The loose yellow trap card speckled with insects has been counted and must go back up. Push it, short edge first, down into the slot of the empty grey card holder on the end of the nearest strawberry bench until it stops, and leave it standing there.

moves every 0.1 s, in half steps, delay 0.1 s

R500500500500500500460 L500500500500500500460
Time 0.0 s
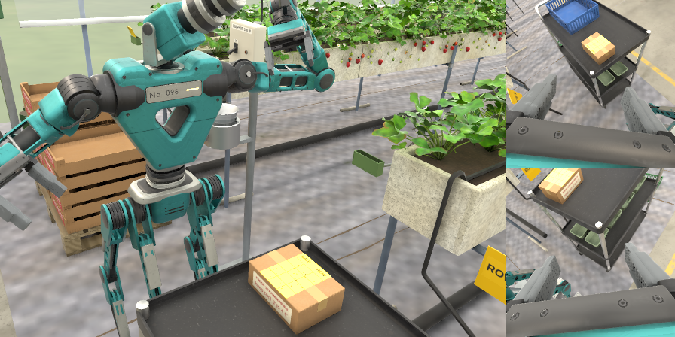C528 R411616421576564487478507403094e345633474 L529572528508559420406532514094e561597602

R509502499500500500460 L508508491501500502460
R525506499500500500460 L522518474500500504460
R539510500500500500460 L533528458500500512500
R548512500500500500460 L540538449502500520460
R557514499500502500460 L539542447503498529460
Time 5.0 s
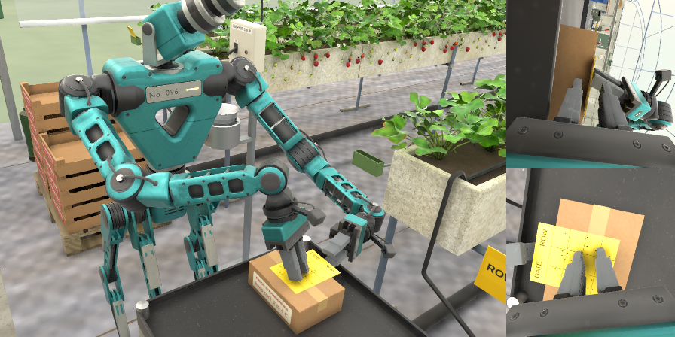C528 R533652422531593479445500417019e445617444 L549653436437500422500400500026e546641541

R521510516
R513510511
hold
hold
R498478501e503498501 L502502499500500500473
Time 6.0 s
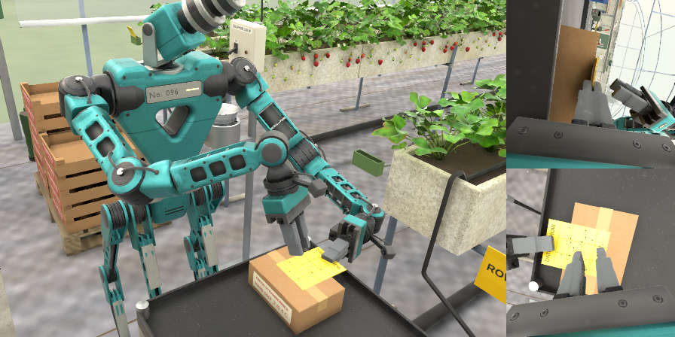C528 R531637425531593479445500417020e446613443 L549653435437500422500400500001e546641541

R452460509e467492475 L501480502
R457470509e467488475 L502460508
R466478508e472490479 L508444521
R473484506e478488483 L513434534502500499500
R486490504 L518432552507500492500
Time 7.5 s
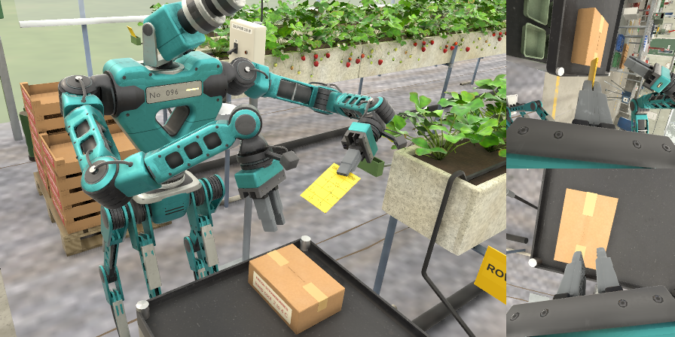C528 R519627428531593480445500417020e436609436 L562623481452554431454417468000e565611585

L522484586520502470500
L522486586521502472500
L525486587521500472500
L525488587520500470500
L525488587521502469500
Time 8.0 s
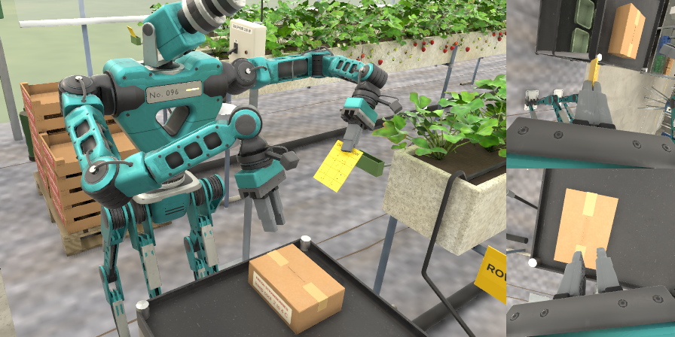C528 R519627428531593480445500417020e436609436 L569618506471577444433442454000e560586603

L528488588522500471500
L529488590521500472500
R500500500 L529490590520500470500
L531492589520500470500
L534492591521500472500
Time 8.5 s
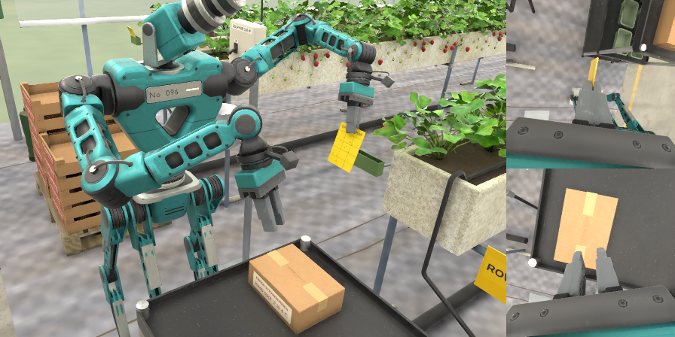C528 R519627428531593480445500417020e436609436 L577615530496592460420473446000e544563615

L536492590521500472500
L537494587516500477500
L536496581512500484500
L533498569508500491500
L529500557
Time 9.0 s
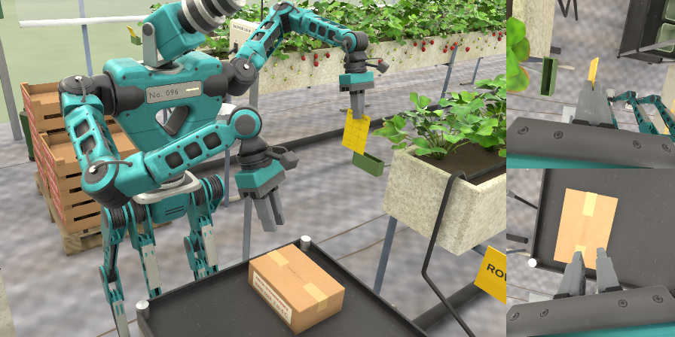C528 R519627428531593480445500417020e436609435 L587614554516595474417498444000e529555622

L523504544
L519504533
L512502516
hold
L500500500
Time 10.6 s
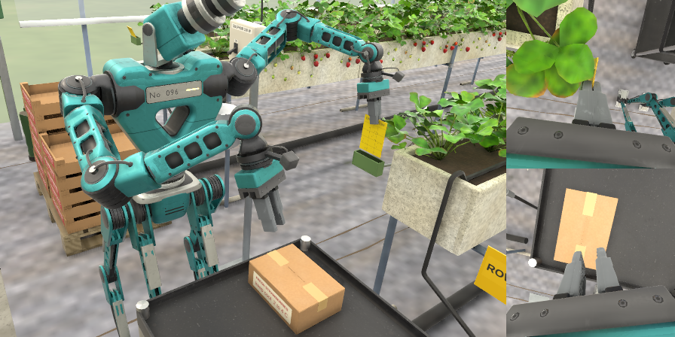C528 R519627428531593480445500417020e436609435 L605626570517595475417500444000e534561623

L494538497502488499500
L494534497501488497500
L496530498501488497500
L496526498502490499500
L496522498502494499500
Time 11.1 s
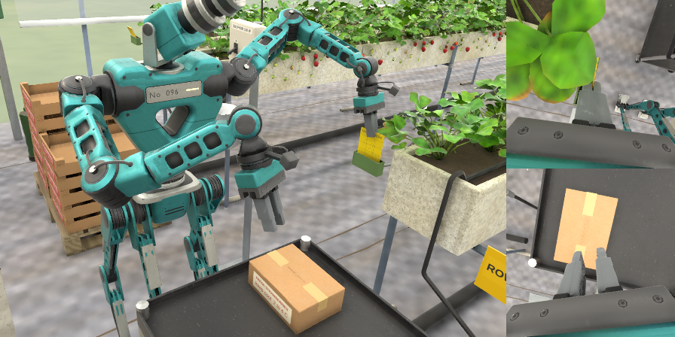C528 R519627428531593480445500417020e436609435 L604636570521595478423502436000e535560622

L499516498
L499514498500498500500
L500512500
L498510501
hold
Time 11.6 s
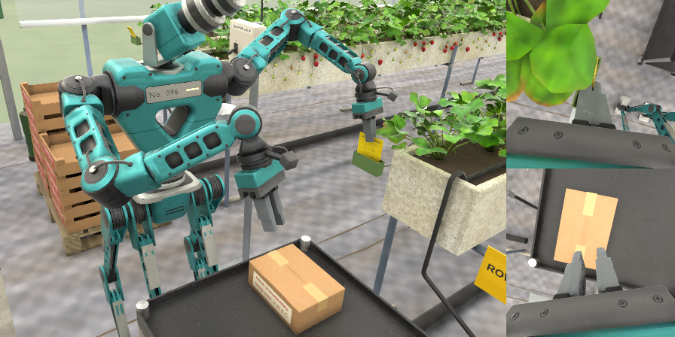C528 R518627428531593480445500417020e436609435 L604639570523595480425504434000e536560621

hold
L499506498498500501523
L499504498
hold
L500502500
L501496502
L498490501
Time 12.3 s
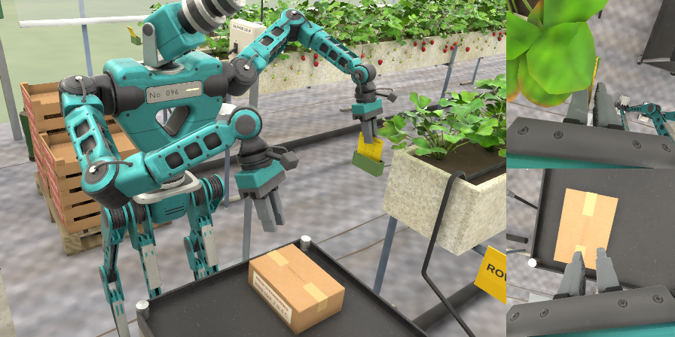C528 R519627428531593480445500417020e436609435 L604640569522595479425503434018e536560621

L498474501
L497454502
L490434503
L482422501
L468424493
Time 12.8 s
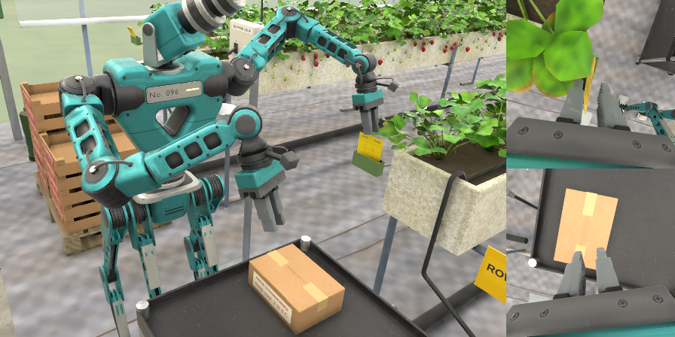C528 R519627428531593480445500417020e436609435 L602630570522595479425503434023e532558622

L455434487e464482509
L448452482
L447470480
L452484481
L459490485e482502508
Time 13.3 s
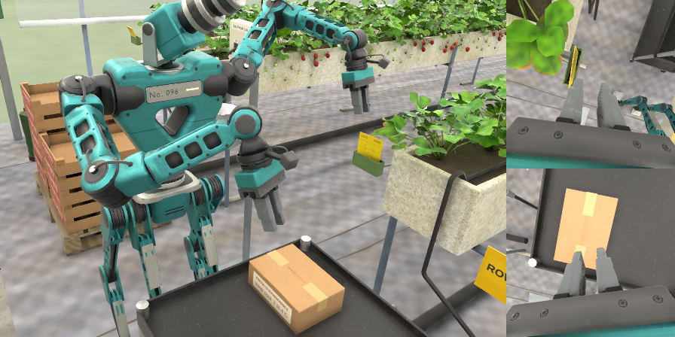C528 R519627428531593480445500417020e436609436 L590614566523595479425503434023e522552624

L477496492e493510508
hold
hold
hold
hold
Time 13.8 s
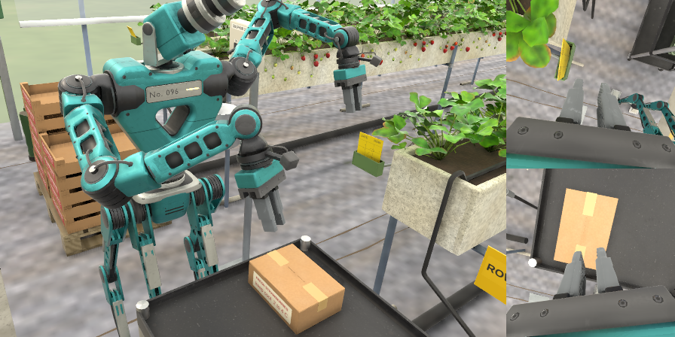C528 R519627428531593480445500417020e436609436 L585613565522595479425503434023e519553626

hold
L499500498
hold
L500500500
hold
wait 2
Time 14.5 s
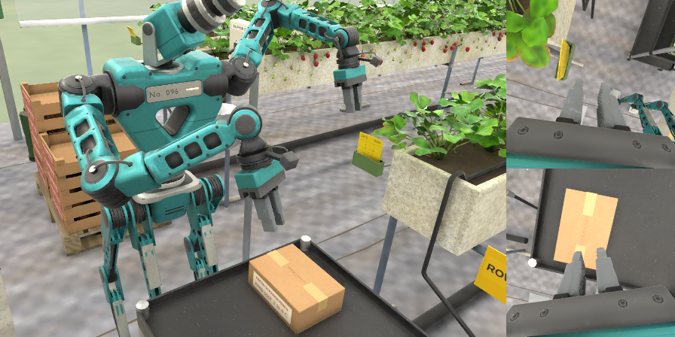C528 R519627428531593480445500417020e436609436 L585613564522595479425503434023e519553626

hold
hold
hold
hold
hold
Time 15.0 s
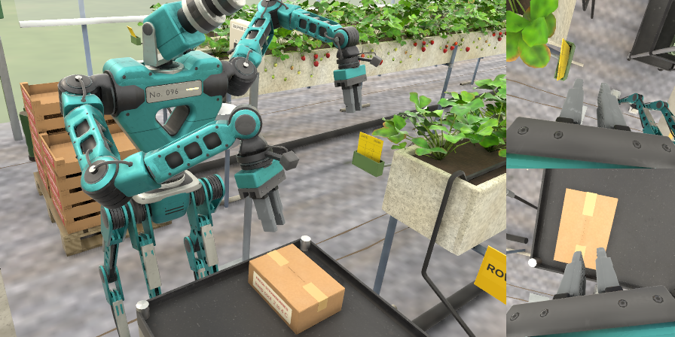C528 R519627428531593480445500417020e436609436 L585613564522595479425503434023e519553626

done
